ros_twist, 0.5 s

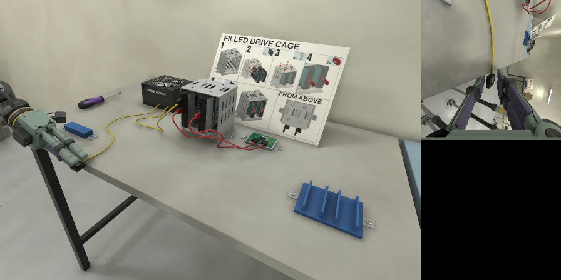R 510 159 11, 1 -87 -50, -2 -50 87, 26. Base. Camera 202 -330 368, 80 32 -51, 40 -92 4

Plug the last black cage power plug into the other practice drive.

twist: {linear: {x: 0.000, y: -0.005, z: -0.002}, angular: {x: 0.00, y: 0.00, z: -0.01}}
gripper: {position: 0.007}
cmd_vel: {linear: {x: 0.000, y: 0.000}, angular: {z: 0.000}}
